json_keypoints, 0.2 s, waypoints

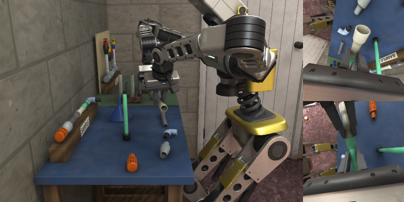R 341 23 172, -3 45 -89, 100 1 -2, 18. L 340 87 173, -2 -49 -87, 100 1 -3, 18. Base. Camera 551 1044 472, -18 -94 -29, -98 19 -2
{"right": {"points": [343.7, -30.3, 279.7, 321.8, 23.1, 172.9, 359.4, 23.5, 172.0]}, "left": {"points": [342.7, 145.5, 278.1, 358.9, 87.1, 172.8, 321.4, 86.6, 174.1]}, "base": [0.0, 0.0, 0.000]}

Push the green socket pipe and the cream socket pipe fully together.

{"right": {"points": [343.8, -31.3, 278.7, 330.7, 22.2, 171.7, 350.7, 22.4, 171.2]}, "left": {"points": [342.6, 146.5, 277.1, 350.0, 88.0, 172.1, 330.0, 87.7, 172.8]}, "base": [-0.2, 0.0, 0.000]}
